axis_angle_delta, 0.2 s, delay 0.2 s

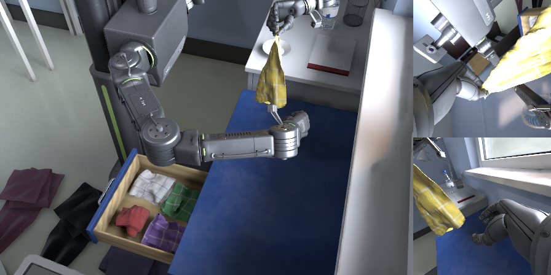R 547 -186 356, -48 60 -64, 78 62 0, 33, tips 13 17 104, 17 62 105, 3 62 105, -10 63 102, -23 65 91. L 470 -62 546, 1 -100 -9, 100 0 9, 0, tips 11 -34 105, 15 -40 105, 3 -39 105, -11 -38 102, -23 -40 92. Base. Camera 606 -992 1217, -23 60 -77, 95 32 -3

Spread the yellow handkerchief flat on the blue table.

right position: 1.2 3.8 -0.1; rotation: -0.30 -0.27 0.92 13.4; gripper: 3.3; thumb: 0.0 0.0 0.0; index: 0.0 0.0 0.0; middle: 0.0 0.0 0.0; ring: 0.0 0.0 0.0; little: 0.0 0.0 0.0
left position: 0.0 0.0 0.0; gripper: 0.0; thumb: 0.4 -2.4 -1.1; index: 0.2 1.1 -0.5; middle: 0.1 0.5 -0.2; ring: 0.0 0.0 0.0; little: 0.1 0.1 0.0
base: 0.0 0.0 0.0
